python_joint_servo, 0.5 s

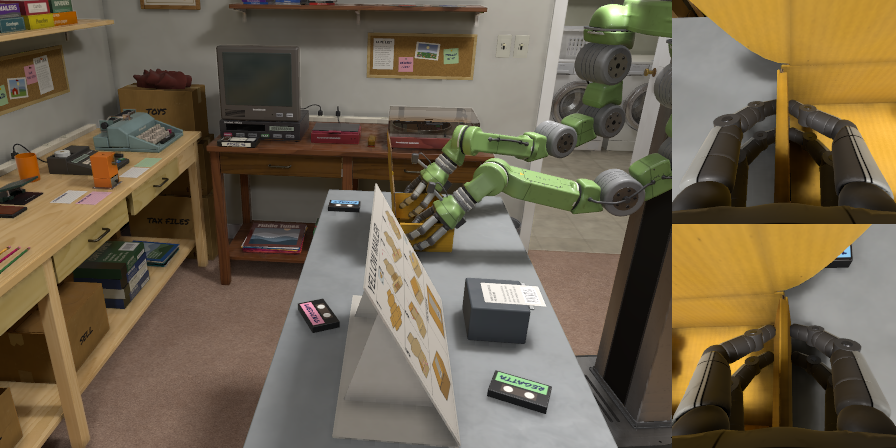R joints -18 -12 73 40 10 -76 137, 656 -62 918, 63 1 -78, -8 -99 -8, 12, tips 18 -16 144, 18 13 143, -18 15 143, -18 -20 146. L joints -6 -13 59 57 14 -64 106, 679 145 912, 74 -3 -67, -12 -99 -8, 3, tips 19 9 144, 18 -10 145, -18 -8 143, -18 11 144. Torso joints 717. Base. Camera 960 1432 1522, -6 -91 -40, -100 6 1
right.servo_j([-0.308, -0.202, 1.277, 0.695, 0.170, -1.318, 2.384])
right.gripper.move(0.012)
right.move_thumb(0.018, -0.016, 0.144)
right.move_index(0.018, 0.013, 0.143)
right.move_middle(-0.018, 0.015, 0.143)
right.move_ring(-0.018, -0.020, 0.146)
left.servo_j([-0.109, -0.228, 1.036, 0.986, 0.247, -1.124, 1.844])
left.gripper.move(0.003)
left.move_thumb(0.019, 0.009, 0.144)
left.move_index(0.018, -0.010, 0.145)
left.move_middle(-0.018, -0.008, 0.143)
left.move_ring(-0.018, 0.011, 0.144)
torso.move(0.717)
base.move(0.000, 0.000, 0.000)

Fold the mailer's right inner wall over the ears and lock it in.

right.servo_j([-0.355, -0.142, 1.246, 0.646, 0.076, -1.375, 2.423])
right.gripper.move(0.000)
right.move_thumb(0.018, 0.011, 0.130)
right.move_index(0.018, -0.027, 0.117)
right.move_middle(-0.018, -0.024, 0.119)
right.move_ring(-0.018, 0.026, 0.118)
left.servo_j([-0.128, -0.244, 1.011, 1.003, 0.169, -1.062, 1.867])
left.gripper.move(0.000)
left.move_thumb(0.018, -0.016, 0.128)
left.move_index(0.018, 0.030, 0.116)
left.move_middle(-0.018, 0.026, 0.118)
left.move_ring(-0.018, -0.029, 0.116)
